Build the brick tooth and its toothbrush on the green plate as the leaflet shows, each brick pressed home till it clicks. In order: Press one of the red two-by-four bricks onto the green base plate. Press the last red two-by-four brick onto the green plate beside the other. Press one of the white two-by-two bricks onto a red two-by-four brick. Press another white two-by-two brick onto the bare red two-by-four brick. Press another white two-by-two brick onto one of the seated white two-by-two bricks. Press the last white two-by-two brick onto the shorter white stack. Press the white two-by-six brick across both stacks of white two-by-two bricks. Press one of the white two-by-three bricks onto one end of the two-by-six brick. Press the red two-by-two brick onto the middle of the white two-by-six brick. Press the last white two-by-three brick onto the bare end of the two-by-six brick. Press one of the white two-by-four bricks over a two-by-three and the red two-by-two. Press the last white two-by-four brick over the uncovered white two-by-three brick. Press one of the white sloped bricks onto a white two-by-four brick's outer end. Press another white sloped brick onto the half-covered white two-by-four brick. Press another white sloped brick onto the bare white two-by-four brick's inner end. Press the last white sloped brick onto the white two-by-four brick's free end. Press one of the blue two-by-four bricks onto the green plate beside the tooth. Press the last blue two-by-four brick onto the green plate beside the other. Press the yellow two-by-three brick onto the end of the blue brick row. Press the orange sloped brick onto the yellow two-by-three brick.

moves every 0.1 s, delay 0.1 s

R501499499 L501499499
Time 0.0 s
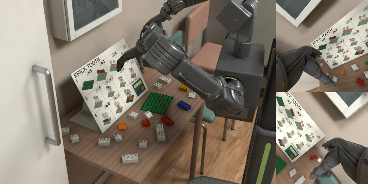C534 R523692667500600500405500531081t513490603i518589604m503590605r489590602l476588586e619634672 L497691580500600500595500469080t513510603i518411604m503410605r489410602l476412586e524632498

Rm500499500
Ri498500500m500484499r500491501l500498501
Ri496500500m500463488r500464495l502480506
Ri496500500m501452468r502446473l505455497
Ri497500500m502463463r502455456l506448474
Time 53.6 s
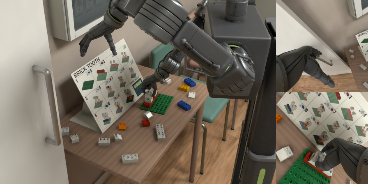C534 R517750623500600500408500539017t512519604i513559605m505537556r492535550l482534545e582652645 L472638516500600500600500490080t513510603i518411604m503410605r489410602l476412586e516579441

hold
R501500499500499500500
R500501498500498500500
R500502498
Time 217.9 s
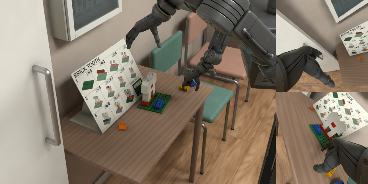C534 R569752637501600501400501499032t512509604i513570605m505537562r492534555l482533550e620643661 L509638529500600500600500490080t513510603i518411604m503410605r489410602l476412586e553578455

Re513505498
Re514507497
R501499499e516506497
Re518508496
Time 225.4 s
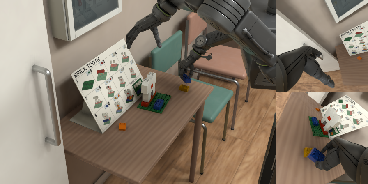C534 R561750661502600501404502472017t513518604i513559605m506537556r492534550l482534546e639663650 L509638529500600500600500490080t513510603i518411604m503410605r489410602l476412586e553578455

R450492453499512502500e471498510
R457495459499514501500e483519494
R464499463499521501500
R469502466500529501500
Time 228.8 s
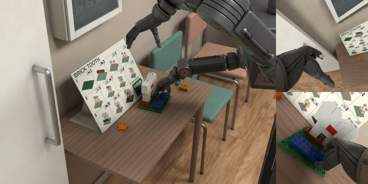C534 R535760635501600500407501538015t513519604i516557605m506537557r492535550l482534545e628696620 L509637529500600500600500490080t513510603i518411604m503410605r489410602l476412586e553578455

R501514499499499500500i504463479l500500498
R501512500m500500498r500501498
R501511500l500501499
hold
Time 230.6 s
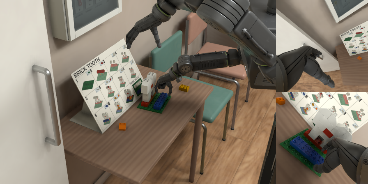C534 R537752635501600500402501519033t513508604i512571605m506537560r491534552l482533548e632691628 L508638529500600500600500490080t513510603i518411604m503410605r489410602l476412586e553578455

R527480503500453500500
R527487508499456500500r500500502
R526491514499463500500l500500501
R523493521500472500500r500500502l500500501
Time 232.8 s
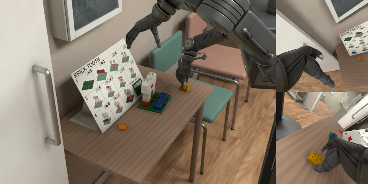C534 R565757659500600500453500412031t512509605i513569605m506537562r492534555l482533550e624670649 L509638529500600500600500490080t513510603i518411604m503410605r489410602l476412586e553578455

R502515501i500495500
R501515500t500504500i500495500
R501510499i500498500
R501505499t501509498i501489498m500500499l500500499
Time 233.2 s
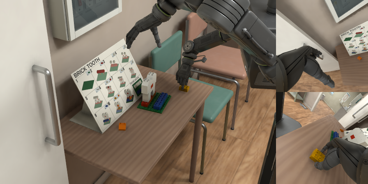C534 R565762660500600500453500412021t512516605i513563606m506537562r492534555l482533550e621674647 L508638529500600500600500490080t513510603i518411604m503410605r489410602l476412586e553578455

Rt500502500i500498500m500500501l500501500
Rt501507499i501492499m499500500l500500499
Rt500499500i500501500m500500501l500500501
hold
Ri499502500
hold
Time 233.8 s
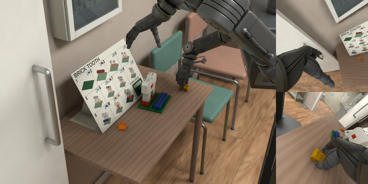C534 R565763660500600500453500412019t513517604i513561605m506537562r492534555l482533550e621675647 L509638529500600500600500490080t513510603i518411604m503410605r489410602l476412586e553578455

hold
R499492498500503500500t500505500i500495500
R496484495500507500500
R487476488500518500500t500505500i500497500
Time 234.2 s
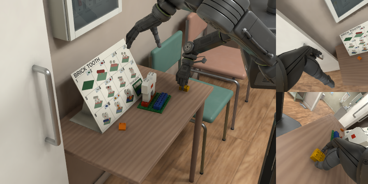C534 R564760659500600500449500414017t513519605i512560606m506537562r492534555l482533550e622673647 L508638529500600500600500490080t513510603i518411604m503410605r489410602l476412586e553578455

R477472480500529500500i501496499m500500499l500500499e524475512
R468471474500538501500t500505499i501494499m500500497r500500498l500500498e520473513
R464474470500541501500t500506499i501492499l501500498e510472514
R464479471499538501500m500500497r500500498l501500498e500475513
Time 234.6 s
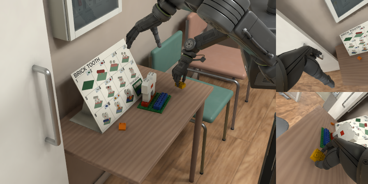C534 R556753653501600501423502436016t513519605i513560606m506537560r492534554l482533549e629665652 L509637529500600500600500490080t513510603i518411604m503410605r489410602l476412586e553578455

R467484474499533502500m500500497r500500498l501500498e489477513
R473489478499527502500e485481511
R478491482499523502500
R482493484499520502500r500501498l500501499
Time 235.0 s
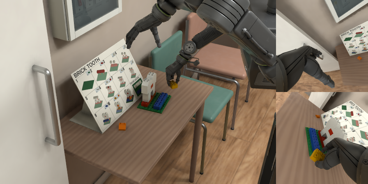C534 R546749645501600501405501468016t513519605i512559606m506537557r492534552l483533547e625658655 L508638529500600500600500490080t513510603i518411604m503410605r489410602l476412586e553578455

R483495484499520501500
R483497483499525501500
R482499484499532501500
R483502486500539501500
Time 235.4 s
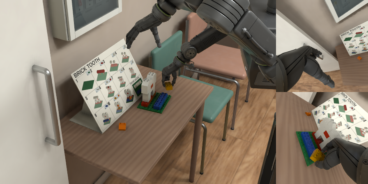C534 R540748640501600499401501490016t513519605i512559606m506537557r492535550l482534546e627667651 L509638529500600500600500490080t513510603i518411604m503410605r489410602l476412586e553578455

R486505489501542501500
R490509491501538500500
R494512493501529500500
R497513495501517500500
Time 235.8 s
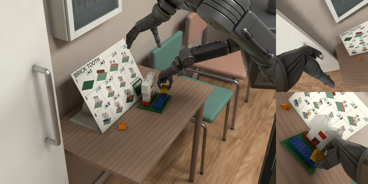C534 R536751637500600499405500531016t513519605i512559606m506537557r492535550l482534546e631686634 L509638529500600500600500490080t513510603i518411604m503410605r489410602l476412586e553578455

R499513497
R501509499501503500500
hold
hold
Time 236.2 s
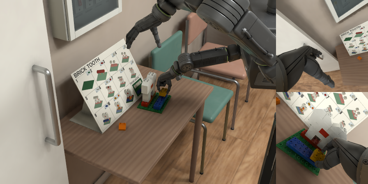C534 R536754637500600500407500538016t513519605i512559606m506537557r492535550l482534546e630690629 L509638529500600500600500490080t513510603i518411604m503410605r489410602l476412586e553578455

hold
hold
Rt501507499m500500499l500500499
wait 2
R500500499
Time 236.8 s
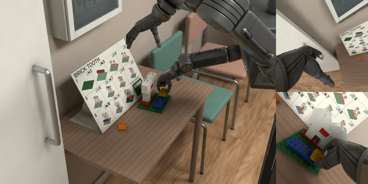C534 R536754637500600500407500538016t513519605i512559606m506537556r492535550l482534545e630690629 L509638529500600500600500490080t513510603i518411604m503410605r489410602l476412586e553578455

R500501499
R500502499
R500503499
hold
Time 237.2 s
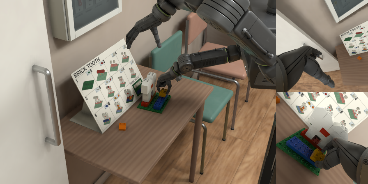C534 R536755636500600500407500538016t513519605i512559606m506537556r492535550l482534545e630690629 L509638529500600500600500490080t513510603i518411604m503410605r489410602l476412586e553578455

R501502499
hold
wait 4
R501504500t502517495i502484495m500500501
R501507499t504531488i505471488
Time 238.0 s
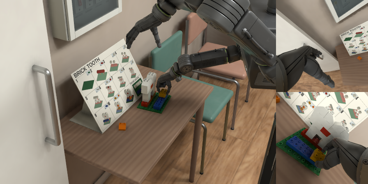C534 R536756636500600500407500538016t513520605i512559606m506537556r492535550l482534545e630691629 L509638529500600500600500490080t513510603i518411604m503410605r489410602l476412586e553578455

R501511499t506542478i508460478m500500499r499500499
R501513499m500500498r499501498l500501499
R501513500t506542478l500501498
Ri508461478m500500498r500501498
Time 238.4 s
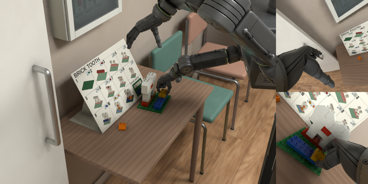C534 R536757636499600500407499538014t513521604i512558605m506537555r491536549l482534545e629691628 L509637529500600500600500490080t513510603i518411604m503410605r489410602l476412586e552578455

Ri508460478
hold
Rt505540478i508460478m500501499r500500499
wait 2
R500505500t503523493i504477493
R500500500t501500500i500500501m500499500
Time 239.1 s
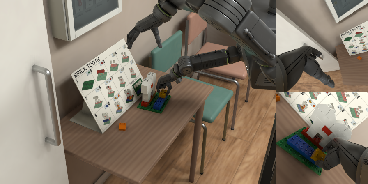C534 R536757636499600500407499538014t512522604i512559605m506538553r492536547l482535543e629691628 L509637529500600500600500490080t513510603i518411604m503410605r489410602l476412586e552578455

R501499500t500499500i500501500
R501499500t500499500i499502500
R501497500t500499500i500502500
R501494499t500499500i500503500
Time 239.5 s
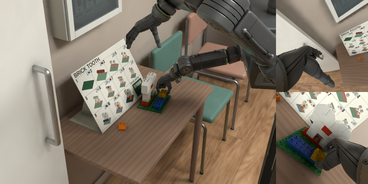C534 R535757636500600500407500538018t512518604i512561605m506537553r492536547l482535543e629691628 L508638529500600500600500490080t513510603i518411604m503410605r489410602l476412586e553578455

R501486498t500491500i500508500m500500504r500498502l500500501
R501479495500498500500t500489500i500510500m500500505r500498505l500498504
R502473479499491498500t500491500i500506500m499501506r500498505
R503471460499484496500t500496500m499500505r500500503l500499502
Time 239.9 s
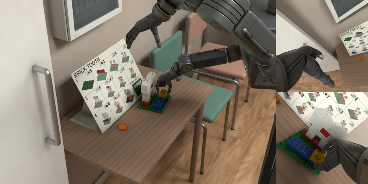C534 R536751635500600500406501535032t512509604i512570605m506537558r492534551l482533546e631689630 L509637529500600500600500490080t513510603i518411604m503410605r489410602l476412586e553578455

R502475441499476494500m500500504r500500502l500500501
R498480430499472493500r500500502l501500501
R484486428499472492500t500501500
R467491432499475492500m500500501r500500502l501500501
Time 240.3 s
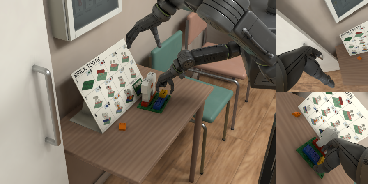C534 R535745615508600500401508509033t512508604i512570605m506537562r492534553l482533548e626688633 L509637529500600500600500490080t513510603i518411604m503410605r489410602l476412586e553578455

R448495444499480493500r500500502l500500501
R435497456500486494500l500500501
R427499464500490496500l500500502
R424501466500494497500
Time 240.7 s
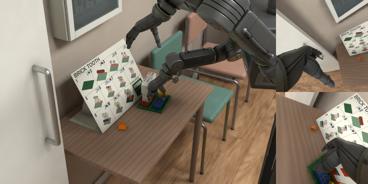C534 R516744599515599502402515490032t512509604i512570605m505537562r492534555l482533549e604693626 L508638529500600500600500490080t513510603i518411604m503410605r489410602l476412586e553578455

R427505462500496498500
R431509457
R441517455
R452523456500501501500
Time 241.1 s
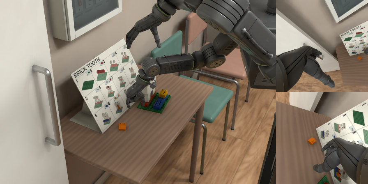C534 R494747587518598502402518487032t512509604i512570605m505537562r492534555l482533550e580693611 L508638529500600500600500490080t513510603i518411604m503410605r489410602l476412586e553578455

R468526467
R483523480
R494516491 L502499500
hold
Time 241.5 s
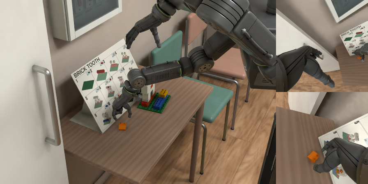C534 R486754579518598502402518488032t512509604i512570605m505537562r492534555l482533550e571690600 L508638529500600500600500490080t513510603i518411604m503410605r489410602l476412586e553578455

R500503500
hold
hold
hold
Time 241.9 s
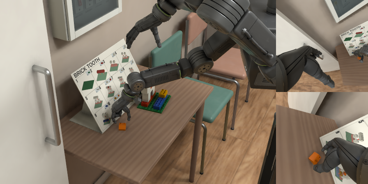C534 R485756578517599502402517488032t512509604i512570605m505537562r492534555l482533550e571690600 L508637529500600500600500490080t513510603i518411604m503410605r489410602l476412586e553578455

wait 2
R503500499500499500500
R504503498
R503508498
R502513499
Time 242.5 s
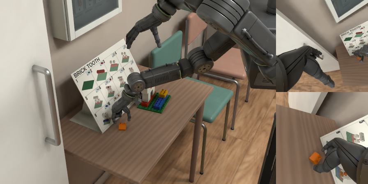C534 R486757578517599502402517487032t512509604i512570605m505537562r492534555l482533550e571691599 L509637529500600500600500490080t513510603i518411604m503410605r489410602l476412586e553578455

R502517500
R501517500
R501512500
R501506500
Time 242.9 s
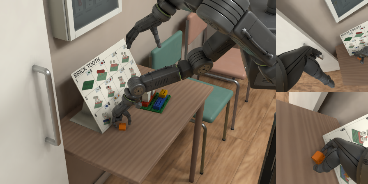C534 R486762578517599502402517487032t512509604i512570605m505537562r492534555l482533550e570690597 L508637529500600500600500490080t513510603i518411604m503410605r489410602l476412586e553578455

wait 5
R502501501
hold
hold
Rt500503500i500497500
Rt500505500i500495500
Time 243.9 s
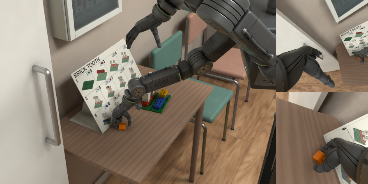C534 R486763578516599502402517487032t512509604i512570605m505537562r492534555l482533550e570690597 L509637529500600500600500490080t513510603i518411604m503410605r489410602l476412586e553578455

Rt500505500
Rt500505500i500495500
Rt500504500i500495500
Rt500504500i500495500
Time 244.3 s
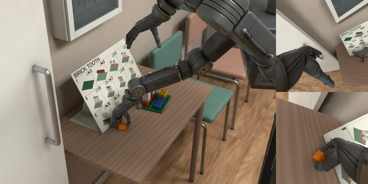C534 R486763578517599502402517487023t513515604i512565605m505537562r492534555l482533550e570690597 L509637529500600500600500490080t513510603i518411604m503410605r489410602l476412586e553578455

Rt500503500i500495500
Rt500503500i501496500
Rt501516497i502483497m500500498r500500498l500500499
Rt503528491i504472491m500500497l500500498
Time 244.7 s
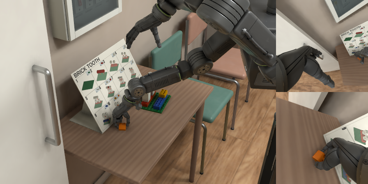C534 R486763578517599502402517487016t513520604i513560605m505537561r492534555l482533550e570690597 L509637529500600500600500490080t513510603i518411604m503410605r489410602l476412586e553578455

Rt502521494i503479494r500500497l501500498
R501500500t501517496i502483496m500500497l501500498
R501501500t501512497i502488497m500500497r500500498l501501498
Rt500509498i501491498r500500498
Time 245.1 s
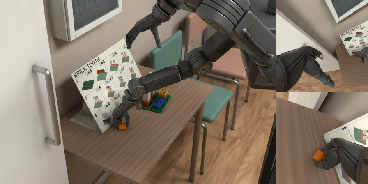C534 R486763578517599502402517487016t513520604i512559605m506537558r492534552l483533547e570690597 L509637529500600500600500490080t513510603i518411604m503410605r489410602l476412586e553578455

R501502500t500506499i501494499m500500497r500500498l500500498
Rt500505499i501496499r500500498l500500498
Rt500504499i500498500r500501498
Rt500504499i500499500m500500501r500501500
Rt500503499m500500502l500500501
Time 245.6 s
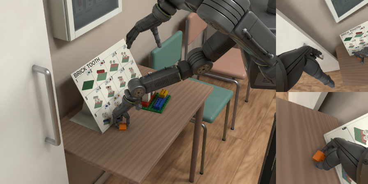C534 R486763578517599502402517487018t512517604i512559605m506537556r492534550l482534545e569690597 L509637529500600500600500490080t513510603i518411604m503410605r489410602l476412586e553578455

Rt501505499r500500502
Rt501508499i501498500
R502497500500499499500i501497500r499500500
R504488501500497499500m500500499
R509477507500489500500t500506499r500501499l500500499
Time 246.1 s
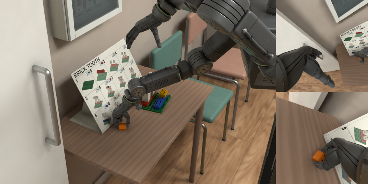C534 R486763578517598502402517486017t513519604i513561605m506537557r491534551l482534546e570690597 L508638529500600500600500490080t513510603i518411604m503410605r489410602l476412586e553578455

R519467515500477500500i500494499
R530463523500464500500
R538464528500454500500
R541467531500448500500t501505499
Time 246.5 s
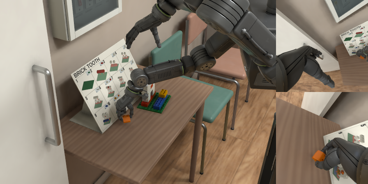C534 R495751586514598509415517450017t512519604i512560605m506537556r492535550l482534545e577691611 L509637529500600500600500490080t513510603i518411604m503410605r489410602l476412586e553578454

R541469531500445499500
R540470531499444499500
R539470530499443499500e505471545
R538471530499443499500e499462546
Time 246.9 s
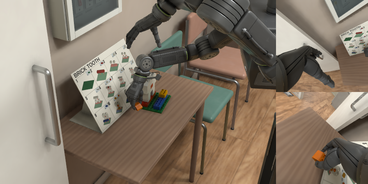C534 R507741596506598517460518410017t513519604i512560605m506537556r492535550l482534545e582684627 L508638529500600500600500490080t513510603i518411604m503410605r489410602l476412586e553578455

R537471530499443499500e493454544
R536472532499443499500e491449540
R536473535499443499500e491449534
R535475539499444499500e493450529
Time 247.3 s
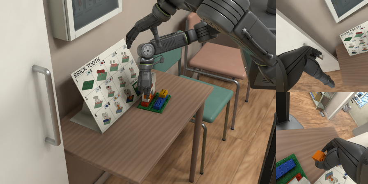C534 R517734605496598518514518403017t513519604i512560605m506537556r492535550l482534545e581669641 L509637529500600500600500490080t513510603i518411604m503410605r489410602l476412586e553578455

R535477543500445498500e495450525
R535479548500446498500e495446523
R534483553500447498500e495443520
R533494556500450498500e497452515
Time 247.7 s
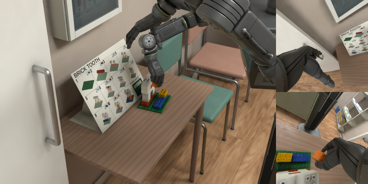C534 R528727619487598513568518429017t513519604i512560605m506537556r492535550l482534545e580652649 L509638529500600500600500490080t513510603i518411604m503410605r489410602l476412586e553578455

R531512557500453499500e496467508
R526531549500461499500e493485500
R519548536500471499500e483500490
R511552522501482499500e478512484
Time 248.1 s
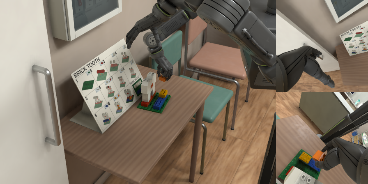C534 R537738636484599505594516469017t513519604i512560605m506537556r492535550l482534545e578645651 L509637529500600500600500490080t513510603i518411604m503410605r489410602l476412586e553578455

R506546512501490500500t499505499
R503535505
R502524502
R501514500
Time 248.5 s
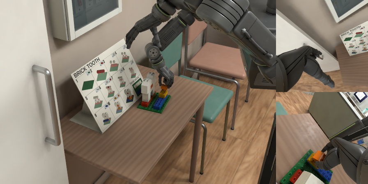C534 R537749638484599504595516474017t512519604i512560605m506537556r492535550l482534545e573650646 L508638529500600500600500490080t513510603i518411604m503410605r489410602l476412586e553578455

hold
R501502499
hold
hold
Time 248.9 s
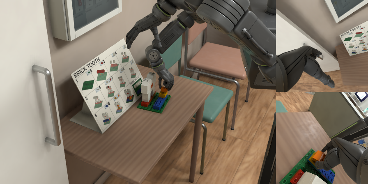C534 R537750638484599504595517474017t512519604i512560605m506537556r492535550l482534545e573651646 L509637529500600500600500490080t513510603i518411604m503410605r489410602l476412586e553578455

hold
hold
R501499499
hold
hold
Rt501505499
hold
R500498498
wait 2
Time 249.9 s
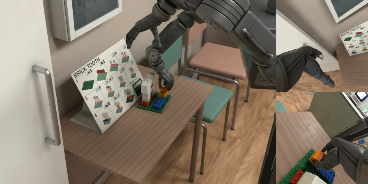C534 R537750638484599505595517474017t512519604i512560605m506537556r492535550l482534545e573651646 L509637529500600500600500490080t513510603i518411604m503410605r489410602l476412586e553578455

hold
hold
R499499500500500498500
R497499501500499497500
R497499500500499497500
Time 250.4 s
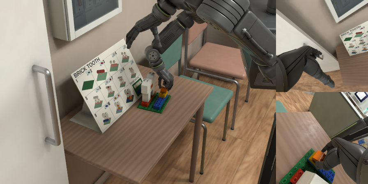C534 R537750638485599504595515475017t512519604i512560605m506537556r492535550l482534545e572652645 L509637529500600500600500490080t513510603i518411604m503410605r489410602l476412586e553578455

hold
R500501499500500499500
R501502499
R501502500
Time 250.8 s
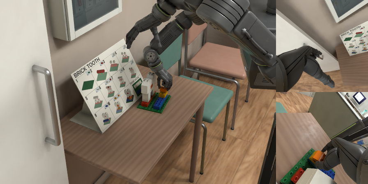C534 R536751638487599504596514475017t512519604i512560605m506537556r492535550l482534545e571653644 L509637529500600500600500490080t513510603i518411604m503410605r489410602l476412586e553578455

R501502500
hold
hold
hold
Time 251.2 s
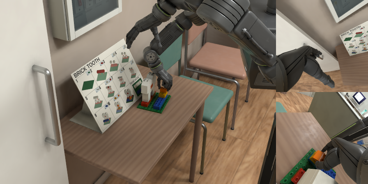C534 R536751638487599504596514475017t512519604i512560605m506537556r492535550l482534545e571653643 L509637529500600500600500490080t513510603i518411604m503410605r489410602l476412586e553578455

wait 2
R500503499t502515497i502485496m500500501l500500501
R500506499t504529490i505472489
R501509499t506540480i508461479m500501499r500500499l500501499
R501510499m500500498r500500498
R501510500t505540480
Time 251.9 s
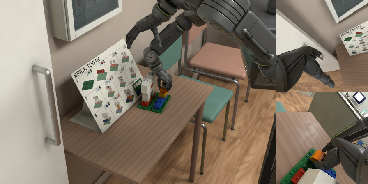C534 R536752638487599504596514475014t513521604i512559604m506537556r492535550l482534545e570654642 L509637529500600500600500490080t513510603i518411604m503410605r489410602l476412586e553578455

Rm500500498r500501498l500501498
hold
hold
hold
